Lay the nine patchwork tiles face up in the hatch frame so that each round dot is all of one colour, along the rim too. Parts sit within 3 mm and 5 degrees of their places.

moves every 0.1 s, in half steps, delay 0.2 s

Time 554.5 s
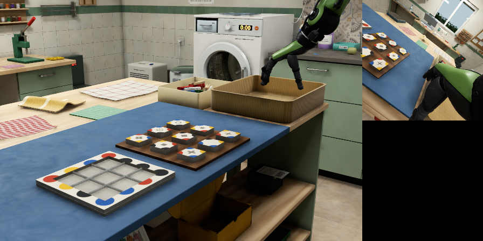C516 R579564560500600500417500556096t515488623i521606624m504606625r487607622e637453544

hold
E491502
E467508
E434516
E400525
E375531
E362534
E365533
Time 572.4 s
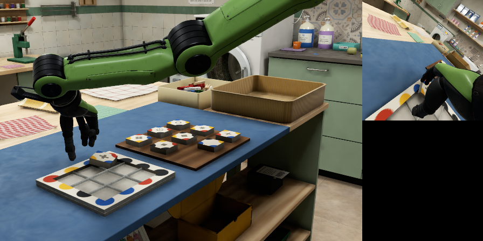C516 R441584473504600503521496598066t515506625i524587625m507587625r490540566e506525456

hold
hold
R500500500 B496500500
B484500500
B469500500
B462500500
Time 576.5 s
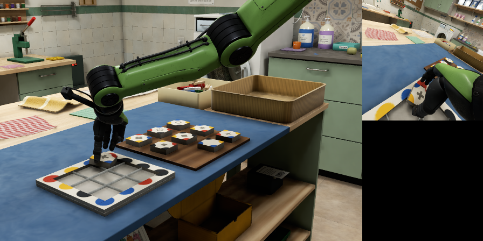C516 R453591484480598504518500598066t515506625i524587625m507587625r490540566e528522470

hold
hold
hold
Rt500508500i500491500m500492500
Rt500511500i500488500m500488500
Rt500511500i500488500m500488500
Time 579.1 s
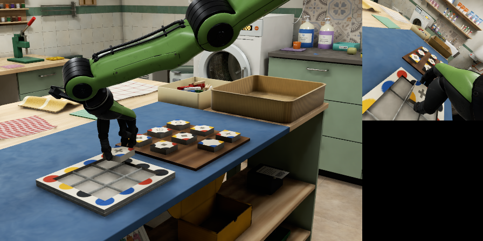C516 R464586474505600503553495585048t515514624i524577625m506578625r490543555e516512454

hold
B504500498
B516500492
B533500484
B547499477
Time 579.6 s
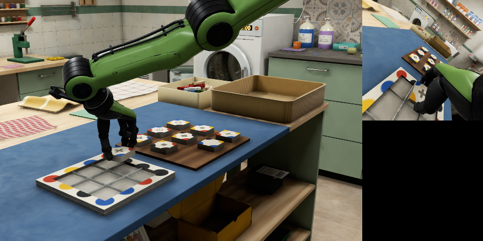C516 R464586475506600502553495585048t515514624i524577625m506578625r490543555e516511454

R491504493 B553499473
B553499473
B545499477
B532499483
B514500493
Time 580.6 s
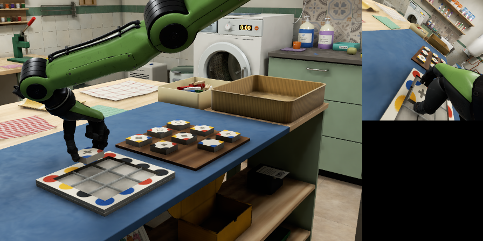C516 R446586473506600502562495579048t515514624i524577625m506578625r490543555e496511447

R502516500501502504500
R509528502501502506500
R511534502502500508500
R504532501500500508500
R500524500499500506500
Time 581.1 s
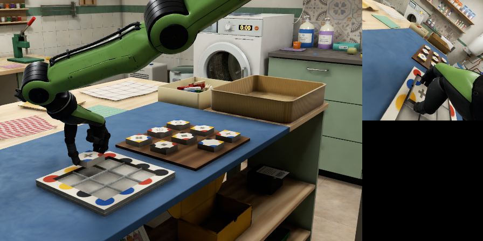C516 R446590473504600502562496578048t515514624i524577625m506578625r490543555e496512446

R500514500499500504500
hold
R502502500
R500498500
hold
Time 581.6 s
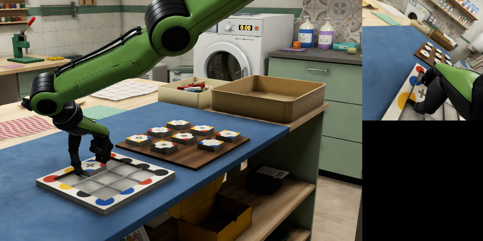C516 R447595473500600502562498578048t515514624i524577625m506578625r490543555e496512445

hold
Rt503529494i498485497m500486496
R500500500t502515498i499492499m500493498
Rt499500500i501500500m499500500
Rt500499500i500502500m500502500
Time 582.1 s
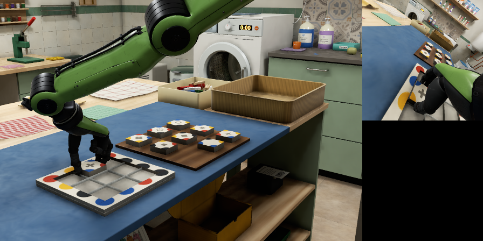C516 R447595473499600502562499578049t515514624i524577625m507578625r490543555e496512445

Rt500498500i500503500m500503500
Rt500497500i500504500m500504500
Rt500493500i500507500m500507500r500499502
Ri500507500r500498506
Rt500497500m500504500r500498508
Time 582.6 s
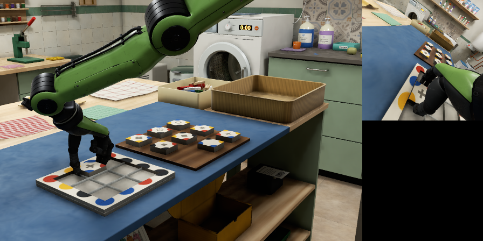C516 R447595473499600502562499578057t515510624i524581625m506582625r490543556e496512445

Rr500498506
Rr500499504
R502494500502500498500r500500503
R502484500501500496500
R501474504501500494500
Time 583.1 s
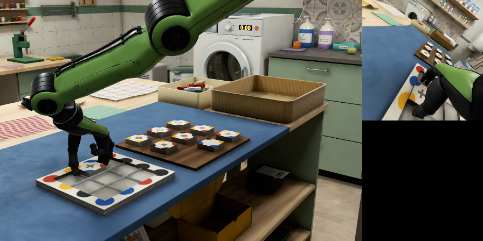C516 R447594473500600502562498578066t515506624i524587625m506587625r490540565e496513445

R497468515500496492500
R497474533498490492500
R495484554496484493500
R494492569495480495500
R492494577493476495500
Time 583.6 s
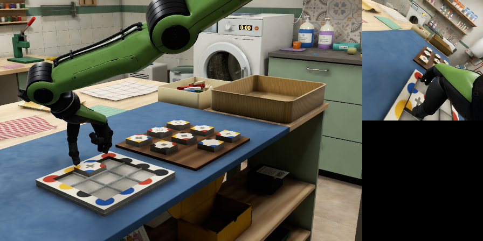C516 R446588479506600502557495582066t515506624i524587625m506587625r490540566e496511449

R494496571495478497500
R495496554498482498500
R498498531498488498500
R499498513
R498498502
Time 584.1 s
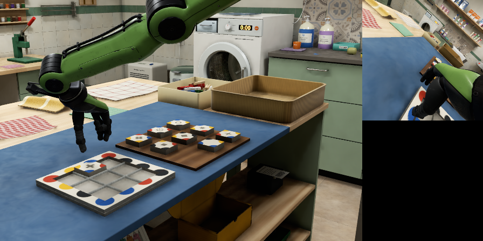C516 R445587494509600499543497590066t515506624i524587625m506587625r490540566e495508455

hold
hold
B498500495
B493500482
R502500502 B485500463
R506500507 B479501447
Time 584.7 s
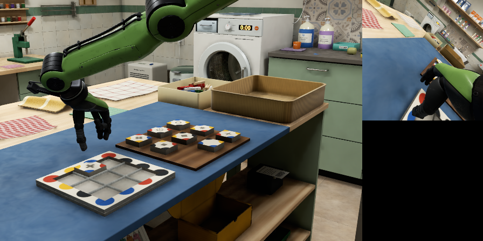C516 R446587496509600499543497590066t515506624i524587625m506587625r490540566e497507458

B475501438
R506498506 B475501437
B477501444
B483501457
R495498494 B490500477
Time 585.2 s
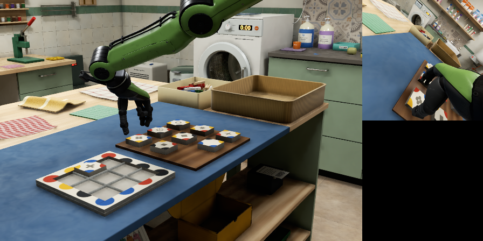C516 R472587529509600497558498582066t515506624i524587625m506587625r490540566e514507480

R493500495
R492500493
hold
hold
hold
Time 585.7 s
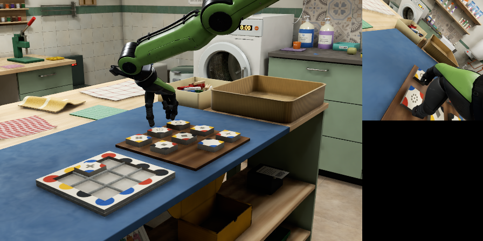C516 R486587541508600496564498577066t515506624i524587625m506587625r490540566e524507490

hold
hold
hold
R496512497502500504500
R496522497504500507500
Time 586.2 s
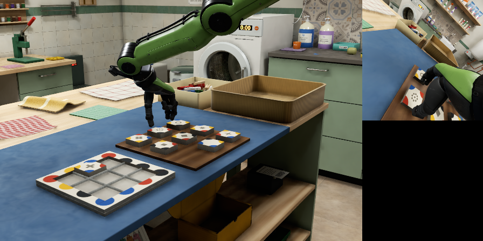C516 R486587541508600496564497577066t515506624i524587625m506587625r490540566e524507490

R498530496505498509500
R501530497505498509500
R501524497504500507500
R500516500
R500508500500500504500
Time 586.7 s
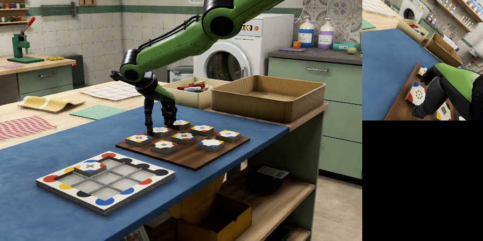C516 R485593541502600499564499577066t515506624i524587625m506587625r490540566e525510489

hold
hold
hold
hold
hold
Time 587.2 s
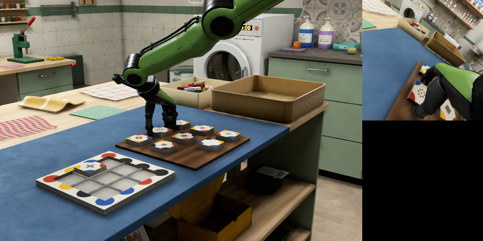C516 R485595541500600500564500577066t515506624i524587625m506587625r490540566e525509488

Rt500508500i499491500m500492500
Rt500512500i499488500m500488500
Rt500512500i500488500m500488500
Rt500503500i500499500m500495500
Rt501510499i500496500m500496499r500500499
Rt502523496i499491498m500491497r500500497
Rt503533492i499485497m499486495
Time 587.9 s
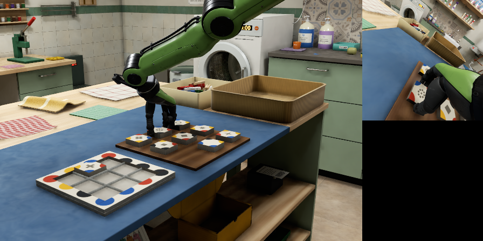C516 R485595541500600500564500577051t515512625i524578626m506578626r490540566e525509488

Rt502531493m499485495r500500497
R500494500501500497500t502532492i498482497m499483495r500500497
R498484501500500496500
R496472502496500493500r500501497
R494460501495498489500
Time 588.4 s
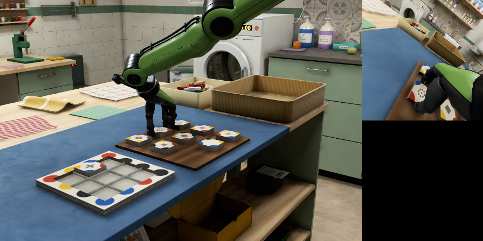C516 R485595541500600500564500577048t515515624i524578625m506578625r490541562e525509488

R481462489493488490500i499483497r500501497
R462478474492470493500
R447496457492454497500t502530493i499484497m500484496r500501497
R436506445492444502500
R430506432493434504500t501529493m500485496r500501499
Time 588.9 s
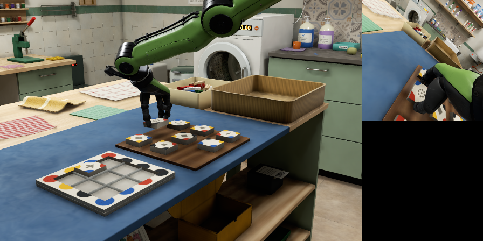C516 R480587537508600495552500585048t515515624i523578625m506578625r490542557e526510489

R426504421492426506500i499485497
R431504407495420507500t501528494
R439502397497416508500m500486496
R452500388499414507500
R463496379500416509500
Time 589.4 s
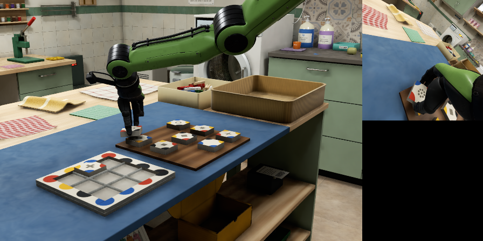C516 R462588518508600494491507599048t514514624i524577625m506578625r490543556e535522487

R474494383502422508500
R484490394502432508500
R491490415502448508500
R496492439502464508500
R497494463502480504500t503527494i498486498
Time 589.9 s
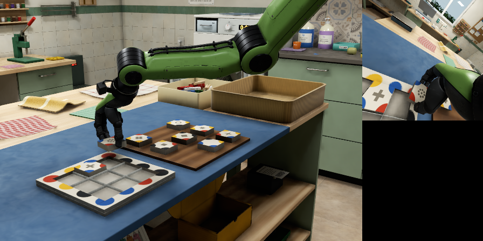C516 R456586490503600500429502571048t514514624i524577625m507578625r490543556e546531485

R498498483501492502500
hold
hold
R501500497500500500500t503528493i499485497
R501506497498500501500
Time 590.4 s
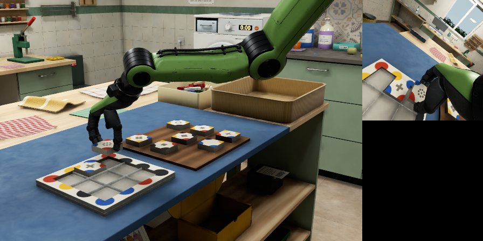C516 R455585484501600501421500561048t515514624i523577625m507578625r490543556e548532484

R500522500496502502500
R500532500495504503500
R500534500
R500528500496500502500
R499520503498500501500
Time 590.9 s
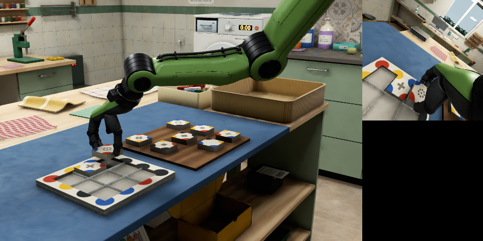C516 R455589484500600498421501562048t515514624i524577625m507577625r490543556e548533483

R501510502
R500504500
hold
hold
R503498501t502529494m499486496
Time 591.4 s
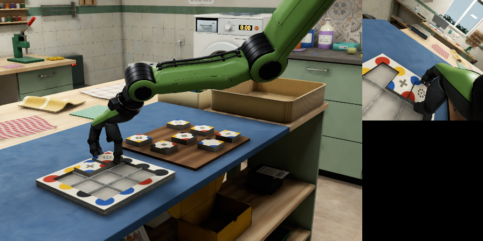C516 R455594484499600497422501562048t515514624i524577625m507577625r490543556e548533482

R503498501503498501500
hold
R502500499
hold
R500500500500500500500
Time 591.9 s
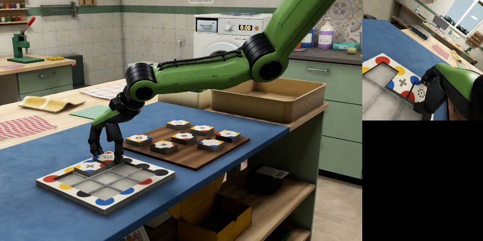C516 R455594484499600497421501561048t515514624i524577625m506577625r490543556e548533482

Rt501522496i499489498m500489497
Rt500508499i500496499m500496499
Rt500499500i500501500m500501500
Rt500498500i500502500m500502500
Rt500497500i500503500m500503500
Rt500497500i500504500m500504500
Rt500493500i500508500m500508500r500498504
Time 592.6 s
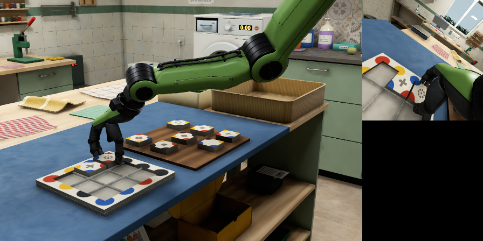C516 R455594484499600497421501561053t515511624i524579625m507579625r490543556e548533482

Rt500495500r500497506
Rt500498500r500498507
Rr500499506
R502498499
R502490499502500499500
